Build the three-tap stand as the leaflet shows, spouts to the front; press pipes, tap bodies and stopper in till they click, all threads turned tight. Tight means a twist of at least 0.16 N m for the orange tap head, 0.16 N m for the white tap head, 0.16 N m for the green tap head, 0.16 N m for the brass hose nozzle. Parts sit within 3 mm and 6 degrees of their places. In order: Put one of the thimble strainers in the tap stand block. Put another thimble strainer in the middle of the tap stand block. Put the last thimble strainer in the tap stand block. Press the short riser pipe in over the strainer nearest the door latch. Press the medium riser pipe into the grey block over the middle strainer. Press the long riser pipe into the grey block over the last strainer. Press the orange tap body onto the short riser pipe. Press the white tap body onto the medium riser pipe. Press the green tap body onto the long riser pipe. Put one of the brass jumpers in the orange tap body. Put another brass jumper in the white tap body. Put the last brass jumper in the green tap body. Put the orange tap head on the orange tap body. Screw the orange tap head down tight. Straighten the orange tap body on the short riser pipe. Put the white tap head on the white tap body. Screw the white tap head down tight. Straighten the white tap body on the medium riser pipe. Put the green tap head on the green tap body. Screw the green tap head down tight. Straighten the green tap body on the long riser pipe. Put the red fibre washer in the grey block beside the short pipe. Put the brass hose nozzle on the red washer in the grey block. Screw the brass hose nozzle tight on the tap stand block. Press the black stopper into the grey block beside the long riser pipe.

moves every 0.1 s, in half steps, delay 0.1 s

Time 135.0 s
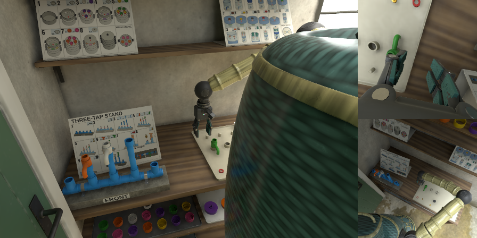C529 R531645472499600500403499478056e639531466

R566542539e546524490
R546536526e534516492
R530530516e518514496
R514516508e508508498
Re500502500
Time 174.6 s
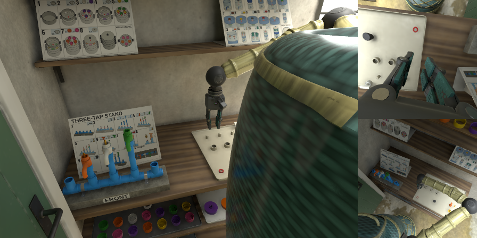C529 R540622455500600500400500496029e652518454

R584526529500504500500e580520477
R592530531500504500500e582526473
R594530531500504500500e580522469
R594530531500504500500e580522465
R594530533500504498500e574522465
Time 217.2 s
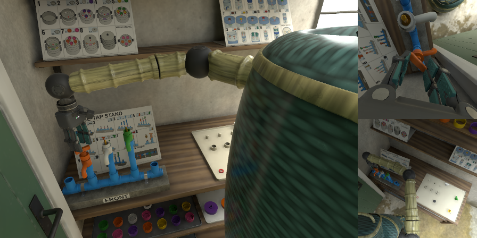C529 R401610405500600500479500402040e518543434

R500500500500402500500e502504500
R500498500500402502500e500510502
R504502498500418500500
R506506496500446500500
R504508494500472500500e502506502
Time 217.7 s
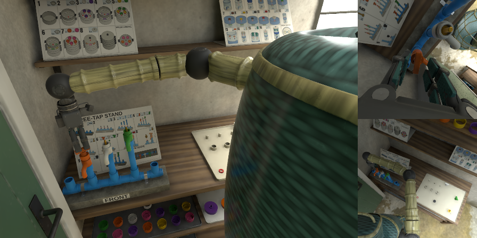C529 R401610405500600500559500419040e518544434

R502502496500488500500e502510502
R500510498
R500530500
R500530500
R500514500
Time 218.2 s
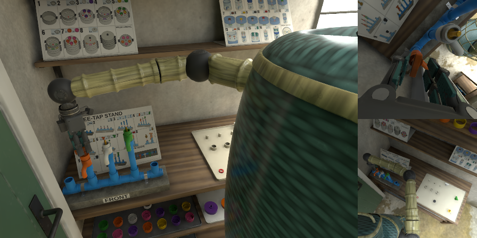C529 R401615404500600500566500425040e518546434

hold
R502500498500502500460
hold
R500500500500500500500
hold
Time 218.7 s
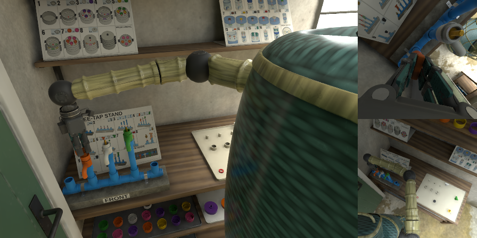C529 R402616404500600500565500424015e518547434

hold
hold
hold
R498500500
R496500504
R496506504
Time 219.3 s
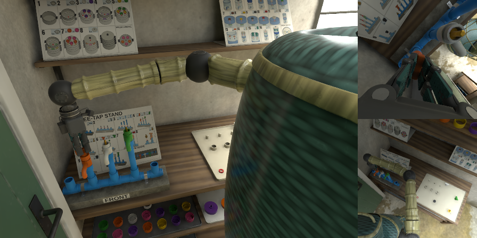C529 R401616404500600500566500425014e518547434

R498512502
R500514502500528502500e504512504
R498514502500570502500e504512504
R498514502500596500500e498506500
R498514502500604500500e498502500
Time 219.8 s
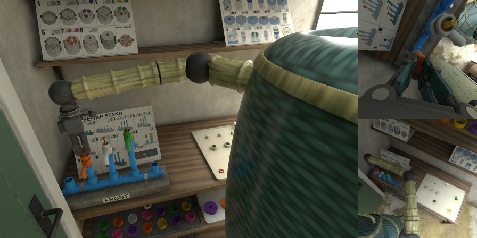C529 R401616405500600499528499404014e517548434

R500514500502604500500e504500502
R500514502502604500500e504504502
R500512502500606500500
R500512502500606500500e498500500
R500512500502604498500e500500498
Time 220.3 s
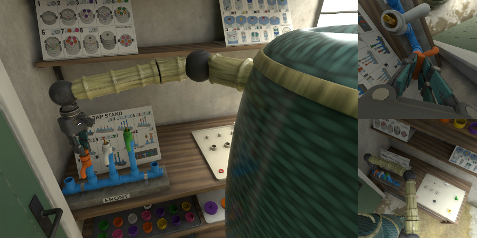C529 R401616405499600499443499418014e517546434

R500512502500604498500e498498498
R500512502500606498500e498500498
R500512500500606498500e500496498
R500512500500604498500e500496498
R500510500500604498500e500496498
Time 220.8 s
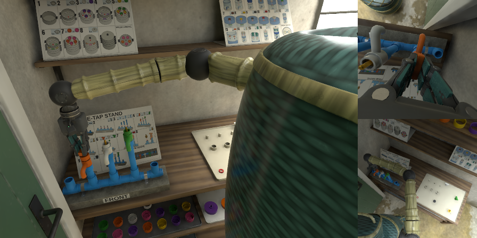C529 R401616405499600500400499501014e517545434

R500510500500606498500e498502498
R500510500500606498500e500500498
R500506500500578498500e496496496
R500502500498536498518
R500498502
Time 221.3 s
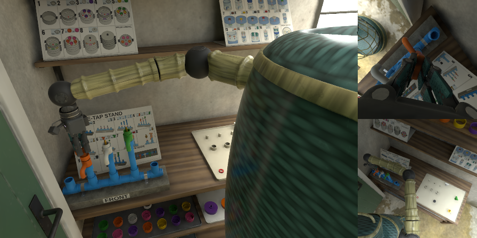C529 R401616405500600501433499574014e517543433

hold
R502500500
hold
hold
hold
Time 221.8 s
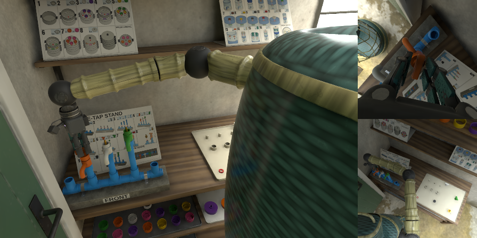C529 R401616405500600500434500575032e517543433

hold
hold
R500500500
hold
R500498500502498500508
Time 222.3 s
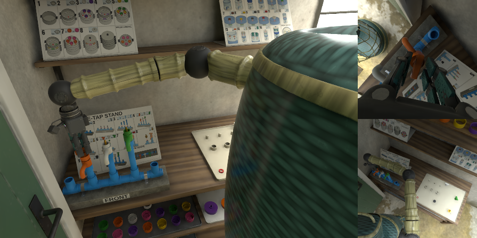C529 R401616405500600500434500575032e517543433

R500480500502490500500
R500460500500476500500
R500466500500446500500e504492502
R500486500500416502500e504504504
R500500500500402500500e502508502
